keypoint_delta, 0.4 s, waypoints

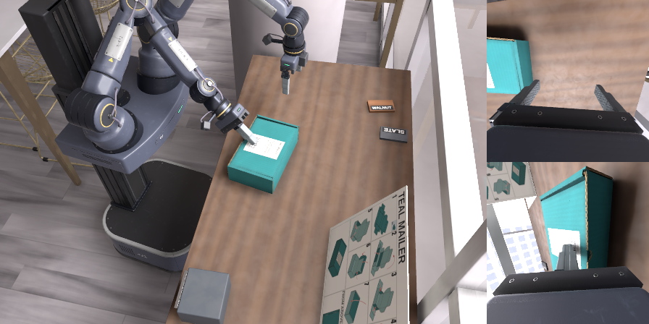R -19 1027 887, 66 63 -40, -58 77 26, 0. L 119 959 1095, 1 100 2, 42 -2 91, 110. Base. Camera 1112, -4 79 61, 100 5 0

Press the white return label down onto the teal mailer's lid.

R470438485521471491474532511 L500500500500500500500500500 B500500500
